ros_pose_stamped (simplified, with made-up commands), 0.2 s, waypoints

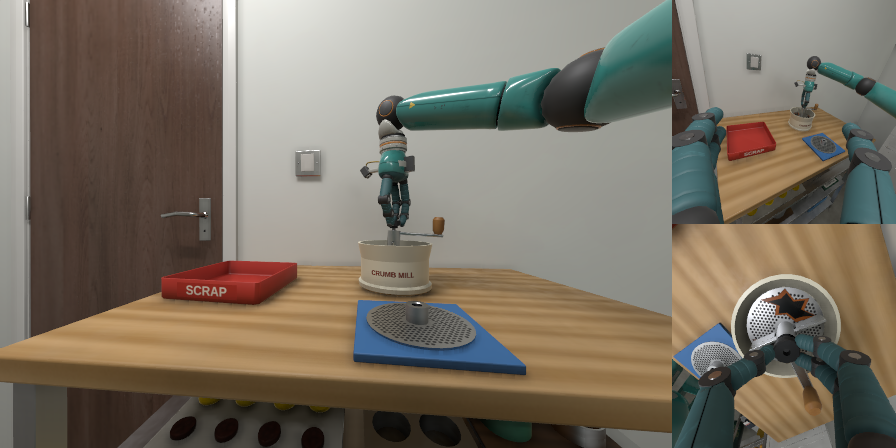R 576 -365 150, -1 -1 -100, 47 -88 0, 19, tips 0 -17 145, 12 20 146, -12 19 146. L 441 179 318, 48 -87 -7, -87 -49 8, 126, tips 0 75 145, 12 -74 147, -12 -74 147. Base. Head -25 0. Camera 179 -38 141, 91 -42 0, -42 -91 0
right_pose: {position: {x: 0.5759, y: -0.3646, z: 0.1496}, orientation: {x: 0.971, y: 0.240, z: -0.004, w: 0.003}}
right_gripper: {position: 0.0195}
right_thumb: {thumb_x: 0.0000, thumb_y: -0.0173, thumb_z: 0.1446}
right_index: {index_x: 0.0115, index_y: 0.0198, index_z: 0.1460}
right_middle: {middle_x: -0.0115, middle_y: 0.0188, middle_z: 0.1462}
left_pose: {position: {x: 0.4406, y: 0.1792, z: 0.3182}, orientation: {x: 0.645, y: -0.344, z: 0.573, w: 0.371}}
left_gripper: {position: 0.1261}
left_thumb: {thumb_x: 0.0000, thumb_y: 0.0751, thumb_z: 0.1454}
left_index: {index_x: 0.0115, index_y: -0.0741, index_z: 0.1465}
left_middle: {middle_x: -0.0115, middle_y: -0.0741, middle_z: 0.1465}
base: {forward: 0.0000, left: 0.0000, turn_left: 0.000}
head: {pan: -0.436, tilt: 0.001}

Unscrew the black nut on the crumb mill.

right_pose: {position: {x: 0.5750, y: -0.3643, z: 0.1567}, orientation: {x: 0.971, y: 0.240, z: -0.003, w: 0.002}}
right_gripper: {position: 0.0048}
right_thumb: {thumb_x: 0.0000, thumb_y: 0.0058, thumb_z: 0.1332}
right_index: {index_x: 0.0115, index_y: -0.0005, index_z: 0.1384}
right_middle: {middle_x: -0.0115, middle_y: -0.0009, middle_z: 0.1381}
left_pose: {position: {x: 0.4400, y: 0.1794, z: 0.3184}, orientation: {x: 0.645, y: -0.344, z: 0.573, w: 0.371}}
base: {forward: -0.0001, left: 0.0000, turn_left: 0.000}
head: {pan: -0.436, tilt: 0.000}
